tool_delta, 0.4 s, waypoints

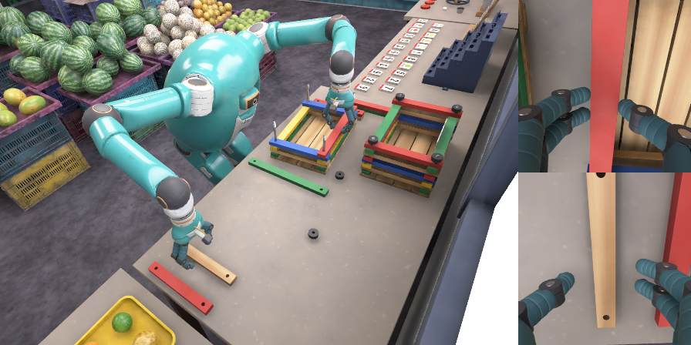R -243 735 472, -1 100 0, -58 -1 -82, 61, tips 0 -40 145, 12 39 146, -12 39 147. L 209 690 915, 3 100 -2, -86 3 51, 27, tips 0 22 145, 12 -22 147, -12 -22 146. Base. Camera 1585, -7 69 72, 99 10 0

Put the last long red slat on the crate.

R500500500500500500499t500500500i500500500m500499500 L458485450500499473533t500517500i500483500m500483500
